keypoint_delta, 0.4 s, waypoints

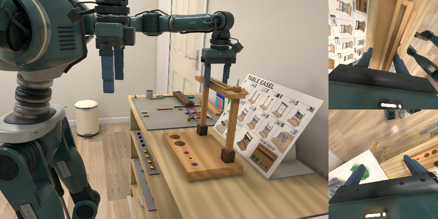R -105 130 558, 0 100 0, 1 0 100, 110. L 191 206 893, 0 100 0, -96 0 -27, 57. Base. Camera 483, 1 33 94, 100 -4 0

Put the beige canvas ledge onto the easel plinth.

R500500500 L500630500511499502492499496 B500500500
